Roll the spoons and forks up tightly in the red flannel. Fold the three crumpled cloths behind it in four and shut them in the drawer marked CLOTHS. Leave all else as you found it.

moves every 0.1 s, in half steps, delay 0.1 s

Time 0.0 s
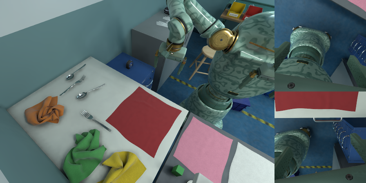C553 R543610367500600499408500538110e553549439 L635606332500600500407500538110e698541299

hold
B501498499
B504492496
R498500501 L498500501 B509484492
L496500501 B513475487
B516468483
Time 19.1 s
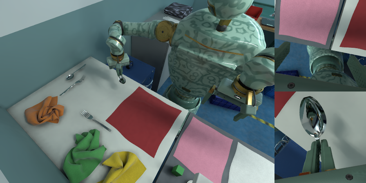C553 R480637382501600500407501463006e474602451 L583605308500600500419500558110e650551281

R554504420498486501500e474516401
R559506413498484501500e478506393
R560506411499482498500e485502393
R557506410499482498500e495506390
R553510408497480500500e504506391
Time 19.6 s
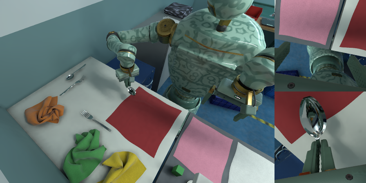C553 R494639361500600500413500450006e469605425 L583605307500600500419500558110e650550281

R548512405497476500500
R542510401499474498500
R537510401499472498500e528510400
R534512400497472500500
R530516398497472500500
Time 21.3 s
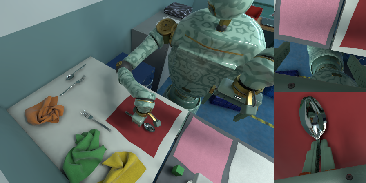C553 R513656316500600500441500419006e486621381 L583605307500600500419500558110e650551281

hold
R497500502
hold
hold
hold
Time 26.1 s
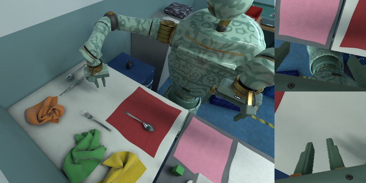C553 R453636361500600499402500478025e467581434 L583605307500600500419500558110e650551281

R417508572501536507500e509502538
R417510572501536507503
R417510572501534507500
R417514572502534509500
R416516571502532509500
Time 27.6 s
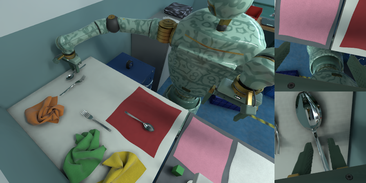C553 R400654406489599505411487543029e469588440 L583605307500600500419500558110e650550281

hold
hold
hold
R502498499
hold
R502498499
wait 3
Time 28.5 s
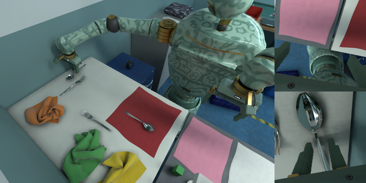C553 R400653406488599505411487543029e469588440 L583605307500600500419500558110e650550281

R500506500
R500516500500500500495
R501520502
R501518502
hold
hold
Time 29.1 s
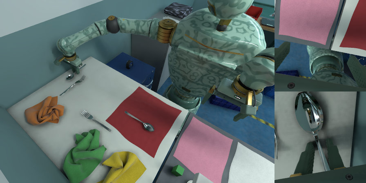C553 R400657406488599505411487543024e468589439 L583605307500600500419500558110e650550281

hold
hold
hold
R500508500502500499495e498496494
R500510500e497498492
R496510501501500502496e500496497
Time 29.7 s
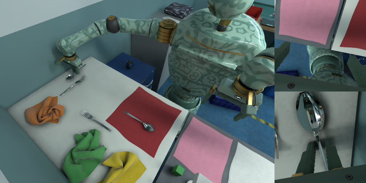C553 R401657405489599505411488543019e468588439 L584605307500600500419500558110e650551281

hold
hold
hold
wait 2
R494508502501502502495
hold
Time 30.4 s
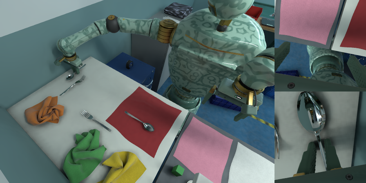C553 R401657405489599505410488543017e468587438 L584605307500600500419500558110e650551281

hold
R496508501500500503496
hold
R497508502501500502497
hold
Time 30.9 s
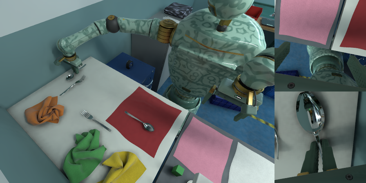C553 R400657405489599505411488543006e468588438 L584605307500600500419500558110e650551281

hold
hold
hold
R500484497
R510462490
R529442470500494500500
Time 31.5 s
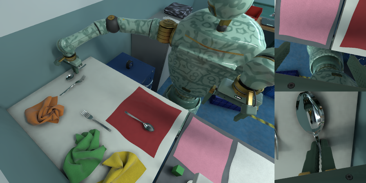C553 R400656405489599506411487543006e468587439 L583605307500600500419500558110e650551281

R552438452500486500500
R567448440500480500500
R575462437500474500500
R578474434500470500500
R581484432499470498500
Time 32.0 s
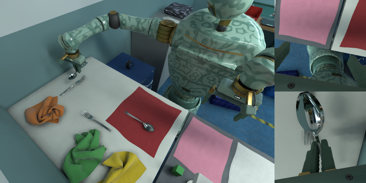C553 R414643393487599504406486530006e470584445 L583605307500600500419500558110e650551281

R583492431499470498500
R584496432500470497500
R585498434500468497500
R585500434499466498500
R585500434499466498500e491490469
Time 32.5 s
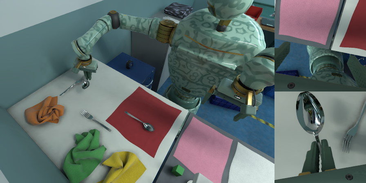C553 R435640375486599500401486503006e469584443 L583605307500600500419500558110e650551281

R585500434499466498500
R585498434499466498500
R585500434500466500500
R584500435500466500500
R585500437499466498500
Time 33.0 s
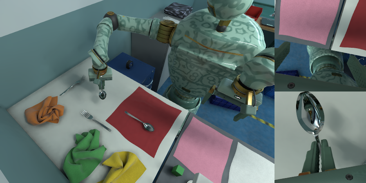C553 R458641358487599496405486473006e467582433 L583605307500600500419500558110e650551281

R585502437499466498500
R584502435500466500500
R582502436500468500500e502490425
R582502436499470498500e507490421
R583502438499470498500
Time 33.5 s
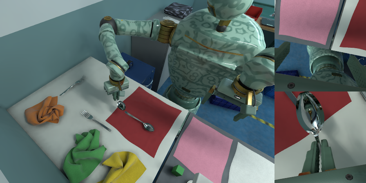C553 R480641341489599492418486445006e466580415 L583605307500600500419500558110e650550281

R585504437499470498500
R582510436500472500500
R577520440498476501500
R566528448497482500500
R554534458499486498500
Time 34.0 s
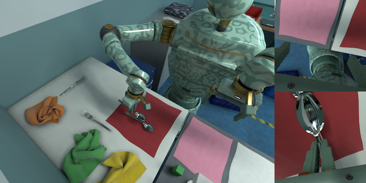C553 R502644324491599490434486426006e471580392 L583605307500600500419500558110e650551281

R539530469499490498500
R527520479497492500500
R514510489
hold
R500498500500500500500
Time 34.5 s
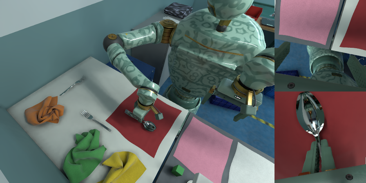C553 R512651316493599488441486420006e475585383 L583605307500600500419500558110e650551281

hold
hold
R495506504
R489512506
R491516505
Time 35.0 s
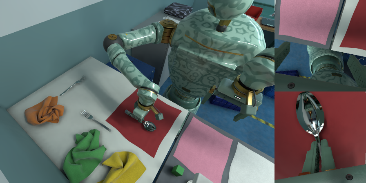C553 R512651316493599488441486420006e475585383 L583605307500600500419500558110e650551281

R497516502
R500514503
hold
hold
hold
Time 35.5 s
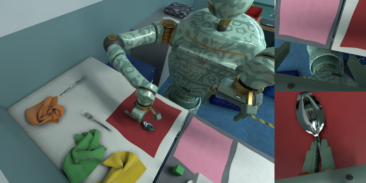C553 R511653317493599488441486420006e475587384 L583605308500600500419500558110e650551281

hold
R500514500501500502516
hold
hold
R500502500
R502496503500500500500
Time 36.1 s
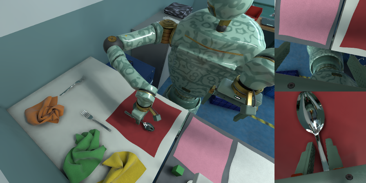C553 R510655317492599488441486420022e475588383 L583605307500600500419500558110e650551281

hold
hold
hold
R500498500
R500494500
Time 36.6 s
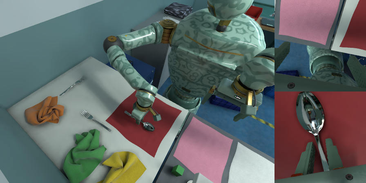C553 R511655317492599488441486420022e475588383 L583605307500600500419500558110e650551281

R500474503502502499500
R495452506505506496500
R475438520508514494500
R450438534509524493500
R429454545508530491500
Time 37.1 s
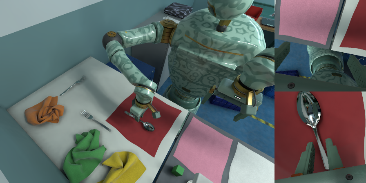C553 R508646319494599492437490423022e474582385 L583605307500600500419500558110e650551281

R416470552508532491500
R409480556507534492500
R407486557505534496500
R409492556503534498500
R409494556503534498500
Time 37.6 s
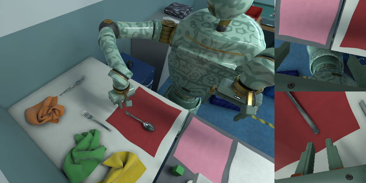C553 R486638332500600498417499444022e468578403 L583605307500600500419500558110e650551281

R410498554502536499500
R411502551502538499500
R412502550501538502500
R414504549501538502503
R414504546501538502500
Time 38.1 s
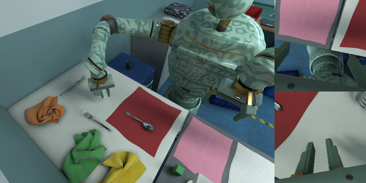C553 R462638345501600499403501474022e466579419 L583605307500600500419500558110e650551281

R414504546500538500504
R416506545500538500500e502500522
R417508547501538502500e501498514
R418508544501536502500
R418508544501536502503
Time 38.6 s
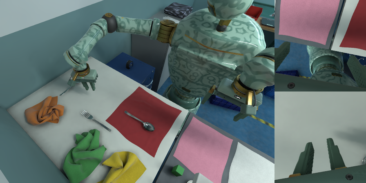C553 R439640358502600499400502509026e466580425 L583605307500600500419500558110e650551281

R416510545500538503500
R416514545500538503500
R414518546501538502500
R415524543501536502500
R431534536500528503500
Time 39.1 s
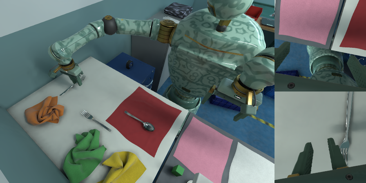C553 R416643370502600500410502543029e466583422 L583605307500600500419500558110e650551281

R450542526500520503500
R467540516500512503500
R479534506500508503500
R491520502
hold
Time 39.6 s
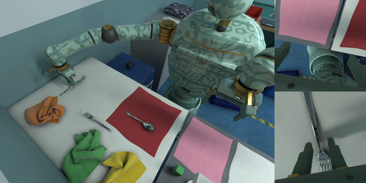C553 R404654376501600499419502558029e466589412 L583605307500600500419500558110e650551281

hold
hold
R502504499500500500497
R503510498500500500495
R503514498500500500496
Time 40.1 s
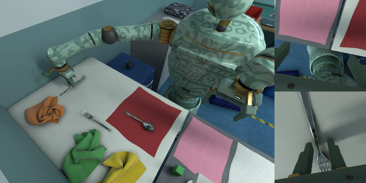C553 R404655376501600499419501559026e466590411 L583605307500600500419500558110e650551281

R503512498
R503508500
R503502500
R501500502
hold
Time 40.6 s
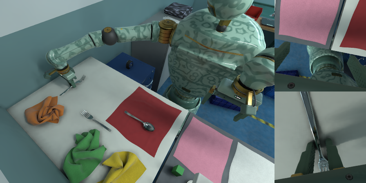C553 R404657375501600499419501559022e466591411 L583605307500600500419500558110e650551281

R501500502500500500495
hold
hold
R500500500500500500495
hold
R500500500500500500497
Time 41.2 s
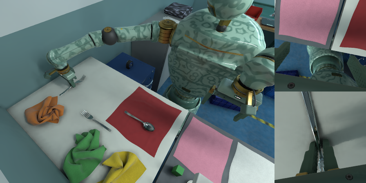C553 R404657376500600499419501559012e466591412 L583605307500600500419500558110e650551281

hold
R501500502500500500497
hold
hold
hold
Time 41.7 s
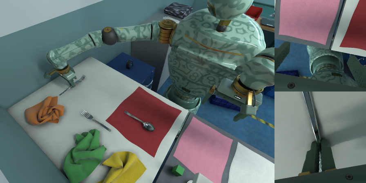C553 R404658376500600499419501559007e466591412 L583605307500600500419500558110e650551281

hold
R504476499
R512454496500498500500
R536440487500492500500e497456545
R563440477499482498500e499456557
R581450467500472497500
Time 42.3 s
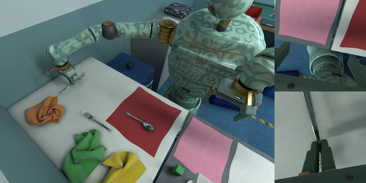C553 R409648373500600499416500555007e466586417 L583605307500600500419500558110e650551281

R589464461500466497500
R591478457499464498500
R591484457499464498500
R591490457499464498500
R590494456499464498500
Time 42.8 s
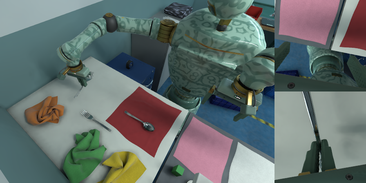C553 R432641363500600499404500527007e466581428 L583605307500600500419500558110e650550281

R587498455499462498500
R585500457499462498500
R584498458497464500500e498494481
R582498456496464498500e499490476
R581498457496464498500
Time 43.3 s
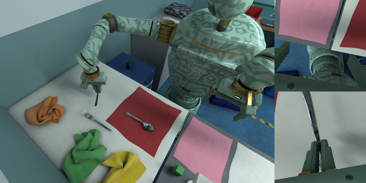C553 R455640352500600498400500494007e466580426 L583605307500600500419500558110e650551281

R581496457496464498500
R581498457496464498500
R581498457496464498500
R582498456495464496500
R584498452495464496500
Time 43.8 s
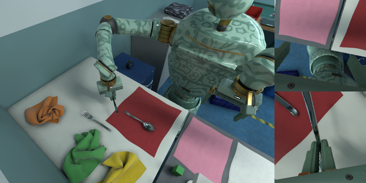C553 R476640340502600495408500461007e466579417 L583605307500600500419500558110e650550281

R588498450495464496500
R589498449495466496500
R588504447495468496500
R585512447495472496500
R574522455495478496500e518510438
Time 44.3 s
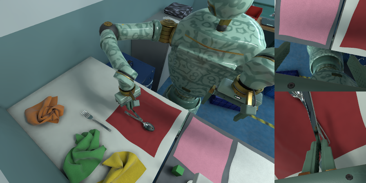C553 R500641327507599492424500434007e468580401 L583605307500600500419500558110e650550281

R560528463495484496500
R543526474498490497500
R531520481498492497500
R514510489
hold
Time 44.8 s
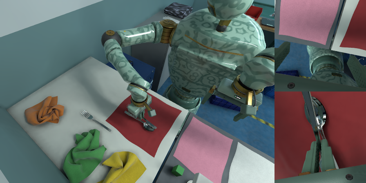C553 R513647319511599491433501426007e472584388 L583605307500600500419500558110e650551281

hold
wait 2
R499506506
R496514508
R493518511
R493516511
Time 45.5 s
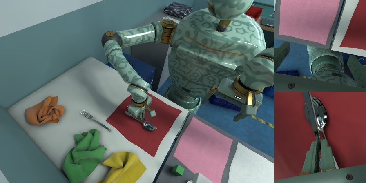C553 R512649319511599490433500426007e472585389 L583605307500600500419500558110e650551281

R498510507
hold
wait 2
R500498500500500500513
hold
hold
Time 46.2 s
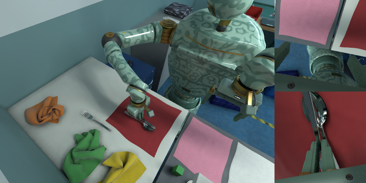C553 R511651320511599490433500426007e472587390 L583605307500600500419500558110e650551281

hold
hold
R501500502
hold
hold
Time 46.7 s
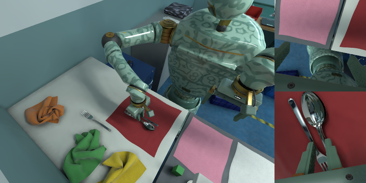C553 R511651320511599490433500426020e472587390 L583605307500600500419500558110e650551281

hold
R498476501502500503500
R493456501504498505503
R466456499506496508500
R436468496507494509500
R414482493507492509500
